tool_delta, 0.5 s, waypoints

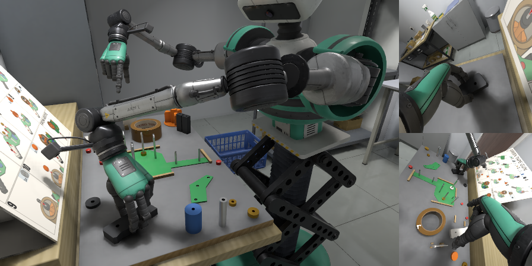R -257 229 851, 0 100 0, 0 0 -100, 72, tips 15 -12 123, 16 106 124, 6 44 75, -10 40 66, -21 39 60. L -149 400 416, 0 100 0, -72 0 69, 32, tips 15 -23 124, 24 -69 125, 6 -69 125, -10 -40 60, -21 -39 55. Base. Camera 440, 0 43 90, 100 1 0

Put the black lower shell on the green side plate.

R499500501500499500499t500500500i500500500m500500500r500501501l500500500 L464506450500501555485t502476493i499513497m499512496r500499497l500499497 B500500500
